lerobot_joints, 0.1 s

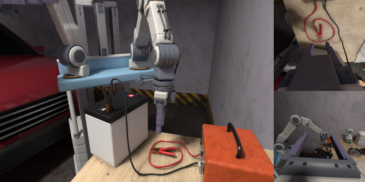R joints 61 4 118 68 115 66, 551 -253 519, 47 88 -7, 85 -47 -24, 80. L joints -18 43 95 3 43 61, 720 34 114, -3 -3 -100, 71 -70 0, 44. Torso joints 834. Camera 1124 -248 411, -85 41 -32, 44 90 -3
{"right_j1.pos": 60.7, "right_j2.pos": 3.7, "right_j3.pos": 118.0, "right_j4.pos": 67.6, "right_j5.pos": 115.1, "right_j6.pos": 65.7, "right_grip.pos": 100, "left_j1.pos": -17.8, "left_j2.pos": 42.8, "left_j3.pos": 95.5, "left_j4.pos": 3.3, "left_j5.pos": 42.9, "left_j6.pos": 60.8, "left_grip.pos": 55, "t1.pos": 833.6}

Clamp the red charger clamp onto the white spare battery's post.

{"right_j1.pos": 60.7, "right_j2.pos": 3.7, "right_j3.pos": 118.0, "right_j4.pos": 67.6, "right_j5.pos": 115.1, "right_j6.pos": 65.7, "right_grip.pos": 100, "left_j1.pos": -11.8, "left_j2.pos": 51.7, "left_j3.pos": 87.9, "left_j4.pos": 16.9, "left_j5.pos": 48.8, "left_j6.pos": 48.0, "left_grip.pos": 55, "t1.pos": 833.6}
